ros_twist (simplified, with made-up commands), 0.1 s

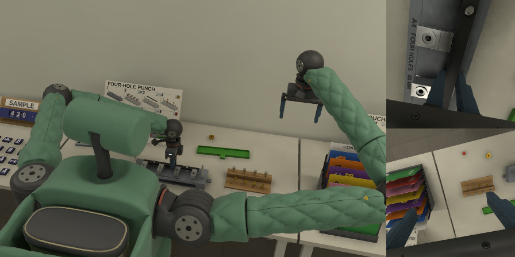R 555 -526 511, 0 0 -100, 0 100 0, 110. L 704 -21 60, 0 0 -100, 100 -1 0, 18. Base. Camera -670 -395 1296, 79 16 -59, 21 -98 2

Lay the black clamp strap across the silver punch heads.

right_twist: {linear: {x: 0.000, y: 0.000, z: 0.000}, angular: {x: 0.00, y: 0.00, z: 0.00}}
right_gripper: {position: 0.110}
left_twist: {linear: {x: 0.002, y: 0.002, z: -0.004}, angular: {x: 0.00, y: 0.00, z: 0.00}}
left_gripper: {position: 0.028}
cmd_vel: {linear: {x: 0.000, y: 0.000}, angular: {z: 0.00}}
